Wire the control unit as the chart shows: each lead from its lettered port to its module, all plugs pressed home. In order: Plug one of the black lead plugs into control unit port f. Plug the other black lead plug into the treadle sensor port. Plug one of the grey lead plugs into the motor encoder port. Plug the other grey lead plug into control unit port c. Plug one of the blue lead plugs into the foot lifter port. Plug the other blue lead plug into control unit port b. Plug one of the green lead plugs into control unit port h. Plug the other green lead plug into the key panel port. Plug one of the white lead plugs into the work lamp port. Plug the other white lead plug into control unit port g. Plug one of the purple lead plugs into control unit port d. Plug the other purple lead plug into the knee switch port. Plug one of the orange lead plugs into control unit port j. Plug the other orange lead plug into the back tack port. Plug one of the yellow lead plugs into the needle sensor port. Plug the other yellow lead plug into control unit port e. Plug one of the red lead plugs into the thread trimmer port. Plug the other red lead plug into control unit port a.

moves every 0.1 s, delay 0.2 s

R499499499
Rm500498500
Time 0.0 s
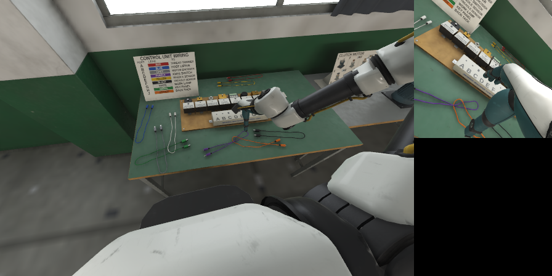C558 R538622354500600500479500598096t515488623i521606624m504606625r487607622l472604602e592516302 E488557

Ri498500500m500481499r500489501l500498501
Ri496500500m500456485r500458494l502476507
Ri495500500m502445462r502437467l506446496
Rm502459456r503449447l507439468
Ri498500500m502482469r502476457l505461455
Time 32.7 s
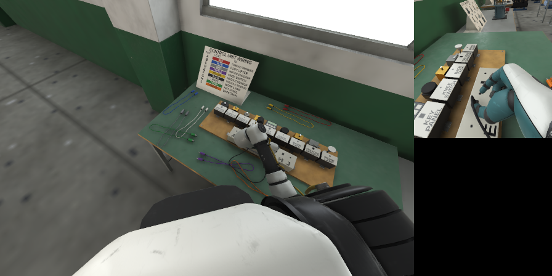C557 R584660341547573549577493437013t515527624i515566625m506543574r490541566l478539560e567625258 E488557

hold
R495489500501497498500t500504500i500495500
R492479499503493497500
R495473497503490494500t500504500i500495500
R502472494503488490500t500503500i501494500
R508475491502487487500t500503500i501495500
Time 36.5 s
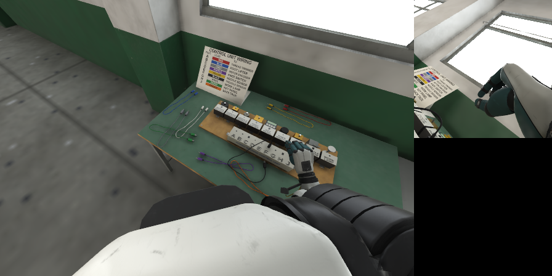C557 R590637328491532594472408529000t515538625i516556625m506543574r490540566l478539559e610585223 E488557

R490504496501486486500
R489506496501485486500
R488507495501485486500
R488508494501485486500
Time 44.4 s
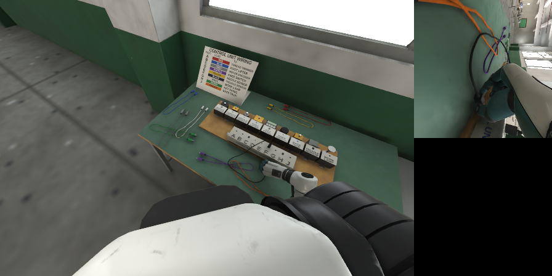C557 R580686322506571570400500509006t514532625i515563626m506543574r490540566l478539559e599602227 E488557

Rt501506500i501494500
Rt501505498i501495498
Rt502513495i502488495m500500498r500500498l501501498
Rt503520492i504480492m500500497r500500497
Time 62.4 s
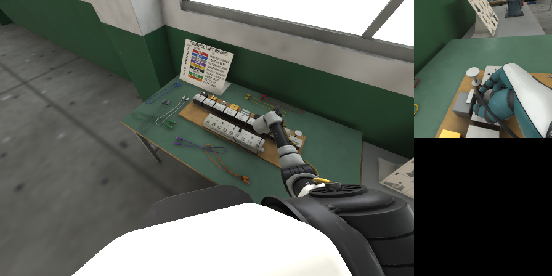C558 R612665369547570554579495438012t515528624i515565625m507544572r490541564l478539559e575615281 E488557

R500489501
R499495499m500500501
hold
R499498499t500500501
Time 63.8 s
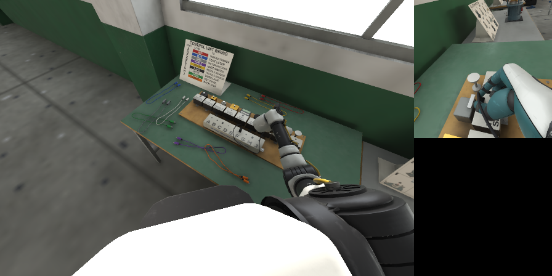C558 R612663368548570554578494438002t515533624i516556626m507544574r490541566l479539559e576615280 E488557

R499507500t500509498i501494497m500500497r500500497l500500497
R500509499m500500497
R499510499m500500497r500500497
R499511499m500500497r500501498l501501498
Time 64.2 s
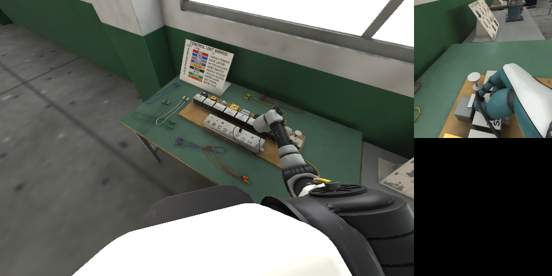C557 R613664369548569554578494438001t517534624i517556625m507544571r490541563l478539557e575615281 E488557

R499513499t499508498i501492498
R499514498t499509497i501491497
R499511499t499510497i501489497m500500499r500500499
R499513499t498511497i501488496l500500499
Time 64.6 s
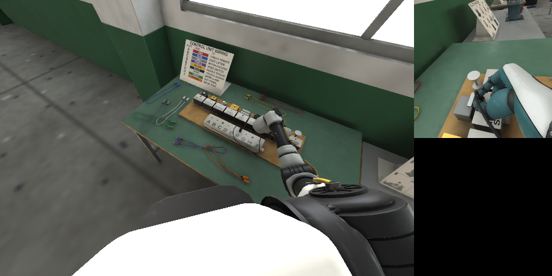C557 R613666369548568555578494438001t518534624i517557625m507544569r490541561l479540555e575615282 E488557

R499510500t498513496i502486495m500500499
R498509498
R499510498t498515495i502484494m500500498r499501498l500500499
R499511498t498516495i502483494
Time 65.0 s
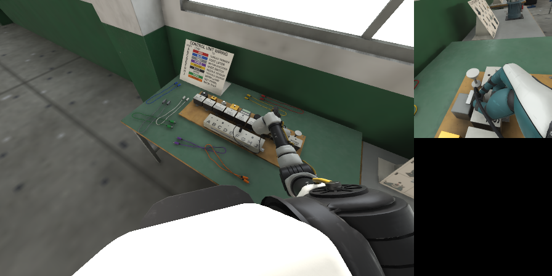C557 R613668369548569555579494438002t519534624i516557626m507544568r490541560l479540554e574615282 E488557

Rt498517494i503482493m500500498l500501498
Rt498518494r500501499
R499508499t498519493i504480492m500501498r500501498
Rt498520493i504479491l500500499
R499506499t498516495i501484494
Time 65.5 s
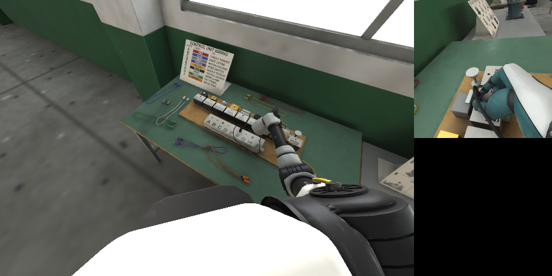C557 R613669369548569555579494438001t520535624i518557626m507544565r490543558l478541552e573615282 E488557

R500502500t497505499i497493498m500499501r500500501
R499499499t499499500i499501500l500500501
R499498499t499497500i499503500
R500497499t499495500i499505500
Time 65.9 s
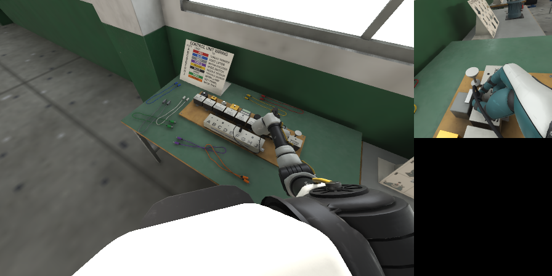C557 R612669369548569554579494438002t520534624i517558626m507544565r490543557l478541552e574615282 E488557

Rt497493500i498509499m500501503r500500502l500500502
R498495499t496493500i499507499m500500504r500498505l501497503
R496493497t496498500i499503499m499500504r500498505l501498504
R494490494t498501500m499501503r500500503l500500503
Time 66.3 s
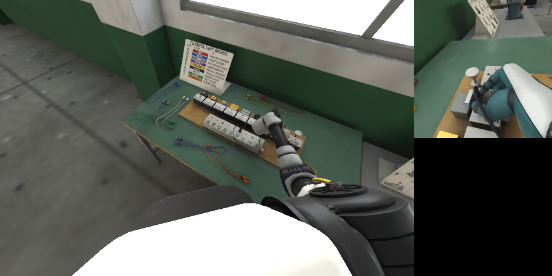C558 R612669368548570554578494438012t518528624i515565626m507544567r490543559l478541554e573615281 E488557

R494488492m500500502r500500502l500501503
R494488493m500500502r500500502l501500502
R496491495m500500502l501500501
Rm500500502l501500501
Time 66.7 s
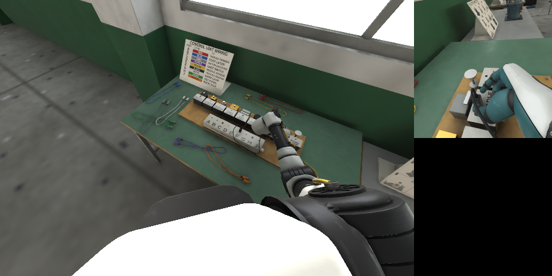C558 R610665366548570554579494438013t516527624i515567625m506544571r490541564l478540558e575616278 E488557

Rm500500502r500499501l500499501
hold
Rm500500502
R497493498t499505500i500497500
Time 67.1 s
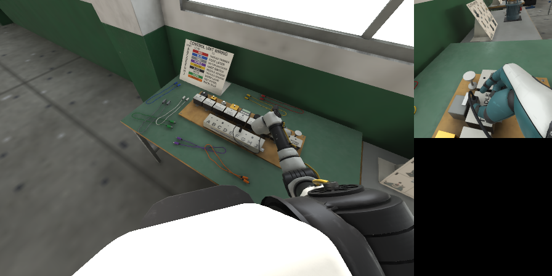C558 R610664366548570554578494438013t516527624i515567625m506544573r490540566l478539560e575616278 E488557

R494484494500500499500
R492472493501498496500i500496500
R491463495503496492500t500504500i500496500
R493458502505493489500t500504500
R497460509506492486500t500504500i500496500
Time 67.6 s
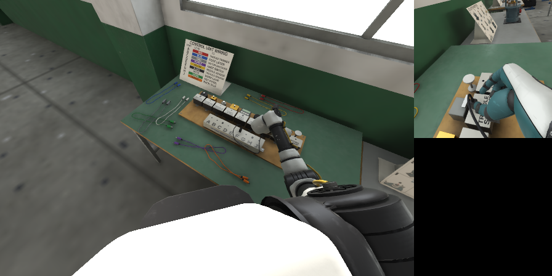C558 R607657364549568555579492440007t515532624i515563625m507544574r490540566l478539560e577616274 E488557

R500465515506491483500t500504500i500496500
R502469518505490482500i500496500
R502472520505490483500i500499500
R501473520504491483500t501507498i501493498m500500498r500500499l501501499
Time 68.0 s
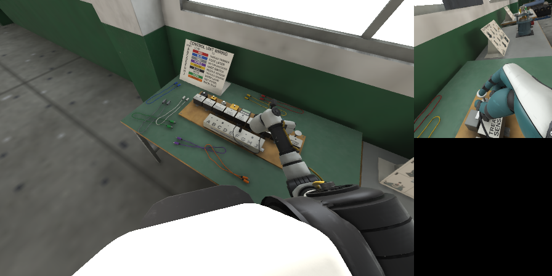C557 R607641369554553566583480448000t515537624i516559625m507544574r490540566l478539560e577617272 E488557

R499474521504491482500t500502499i500498499m500499500r500500501l501500500
R498475520503490482500t501506498i501494498m500500498r500500499l500500499
R497477520502490482500t501509497i502491497m500500497r500500497l500500497
R495477519502491482500t501510497m500500497r500500497l501500497
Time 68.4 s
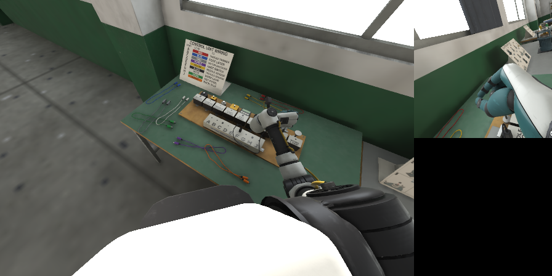C557 R608631377555536575582462458000t515541623i516554624m507543574r490540566l479539559e574618273 E488557

R493477519502491482500t500506498i500495498m500500497r500500497l501501497
R492477518501490483500t499496501i498504501m500500503r500500503l500500503
R491477518501490483500t499495501i499504501r500500502l500500503
R489476517501490482500r500500502
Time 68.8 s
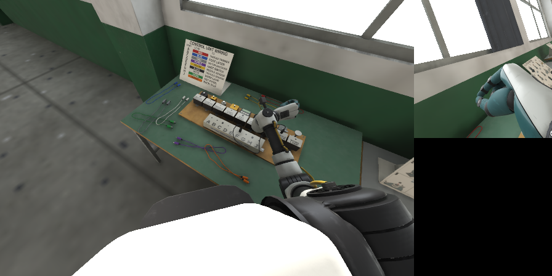C558 R606620387551520584574441469000t515542623i516554624m507544571r490540563l479539557e572619274 E488557

R488475516502491482500i500500501r500500501l500500501
R489474515503491483500
R490472514505491483500
R492471513506491483500
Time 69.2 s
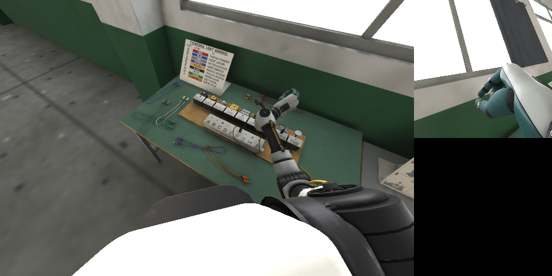C558 R602612393544509589563426476000t515538624i516557626m507544574r490540565l479539559e570619277 E488557

R493469511507491483500
R494468510507491483500
R495470509507491483500
R495471509507491484500
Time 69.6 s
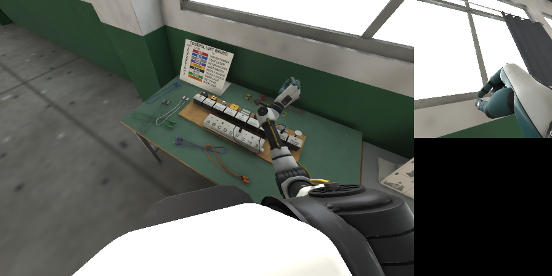C558 R598600399533492594547415477000t515538624i516556626m507544574r490540566l479539560e570617280 E488557

R494476508505491485500
R493481507504492488500
R493486505503493490500
R494489503502495492500
